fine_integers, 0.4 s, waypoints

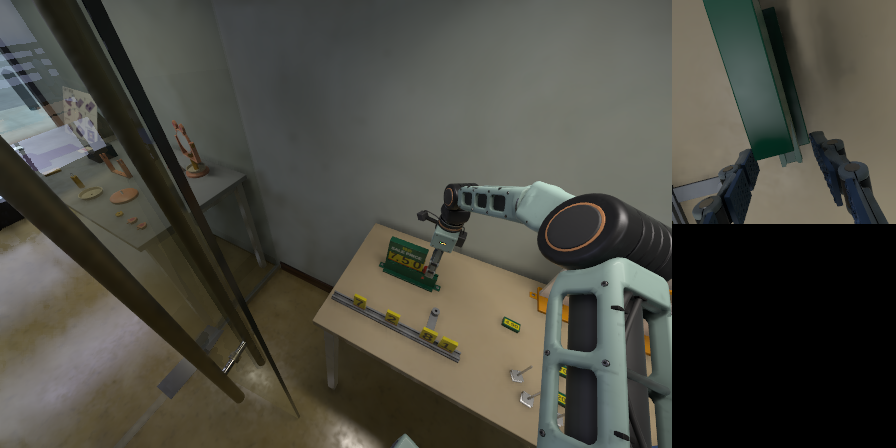R 556 340 907, 0 0 -100, 96 28 0, 54. Base. Camera -22 195 1575, 50 52 -69, 72 -70 0
55584,33988,90669,18782,25124,-24,5430,0,0,0

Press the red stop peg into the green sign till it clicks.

53463,28802,96142,18788,25142,-35,8051,-14,-10,0
